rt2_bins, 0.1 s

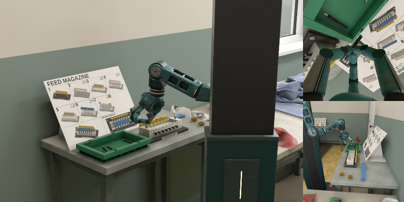R 221 376 110, 34 61 -72, 34 63 70, 3, tips 0 -11 152, 8 5 151, -8 5 150. Base. Camera -1674 256 707, 96 3 -27, 3 -100 0

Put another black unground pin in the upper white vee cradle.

0 132 123 128 119 116 154 255 128 128 128 128 128 128 128 128 128 128 128 128
